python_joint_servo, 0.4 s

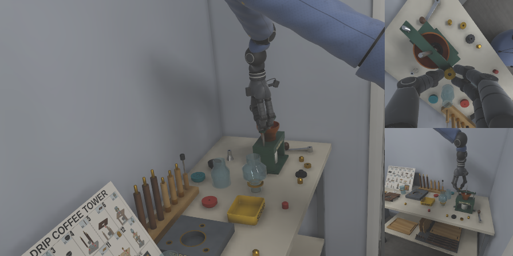R joints 125 21 108 105 51 24 29, 422 -849 988, -1 0 -100, -37 93 0, 16, tips 0 -21 176, 15 19 178, -15 16 177. Torso joints 685. Base. Camera 506 687 1620, 11 -92 -37, -99 -6 -13
arm.servo_j([2.180, 0.373, 1.882, 1.833, 0.883, 0.412, 0.504])
arm.gripper.move(0.016)
arm.move_thumb(0.000, -0.021, 0.176)
arm.move_index(0.015, 0.019, 0.178)
arm.move_middle(-0.015, 0.016, 0.177)
torso.move(0.685)
base.move(0.000, 0.000, 0.000)

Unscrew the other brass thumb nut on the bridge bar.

arm.servo_j([2.081, 0.348, 1.810, 1.820, 1.033, 0.362, -0.282])
arm.gripper.move(0.001)
arm.move_thumb(0.000, -0.011, 0.172)
arm.move_index(0.015, 0.013, 0.176)
arm.move_middle(-0.015, 0.012, 0.176)
torso.move(0.684)
